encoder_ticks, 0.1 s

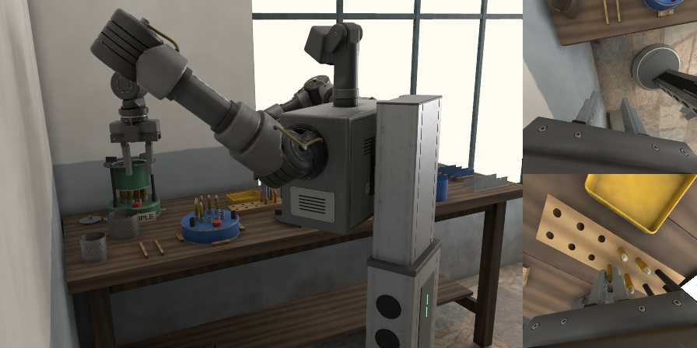R joints 107 36 -125 100 -63 10 -42, 532 -312 60, 0 0 -100, 23 -97 0, 10. L joints 149 43 -129 116 -79 38 99, 431 350 320, 0 0 -100, -80 -61 0, 41. Torso joints 681. Base. Camera -462 1057 582, 58 -78 -25, -81 -59 -3
3267,2463,620,3184,1329,2157,1573,10,3748,2542,576,3372,1154,2482,3178,41,681,0,0,2048

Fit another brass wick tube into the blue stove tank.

3287,2465,627,3192,1314,2171,1577,0,3748,2543,576,3374,1154,2482,3178,41,681,0,0,2048
